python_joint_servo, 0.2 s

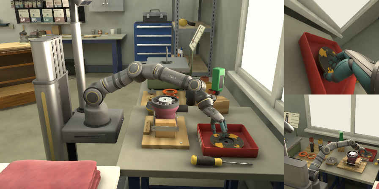R joints 0 56 -45 54 9 41 38, 631 -303 19, 9 -14 -99, 49 -86 16, 28, tips 13 20 104, 17 59 105, 4 61 105. Torso joints 318. Base. Camera 397 -1211 521, -7 94 -34, 100 7 -2
arm.servo_j([0.008, 0.974, -0.784, 0.950, 0.164, 0.711, 0.671])
arm.gripper.move(0.028)
arm.move_thumb(0.013, 0.020, 0.104)
arm.move_index(0.017, 0.059, 0.105)
arm.move_middle(0.004, 0.061, 0.105)
torso.move(0.318)
base.move(0.000, 0.000, 0.000)

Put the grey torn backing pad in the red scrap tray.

arm.servo_j([0.006, 0.975, -0.784, 0.953, 0.163, 0.708, 0.673])
arm.gripper.move(0.030)
arm.move_thumb(0.013, 0.018, 0.104)
arm.move_index(0.018, 0.060, 0.105)
arm.move_middle(0.004, 0.062, 0.105)
